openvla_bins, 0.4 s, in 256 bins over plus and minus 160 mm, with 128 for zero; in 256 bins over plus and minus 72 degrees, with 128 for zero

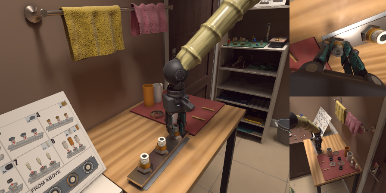R 120 126 736, 6 91 41, -96 17 -22, 30. Camera 1315, -6 -91 -41

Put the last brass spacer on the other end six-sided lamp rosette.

128 128 128 128 128 128 102
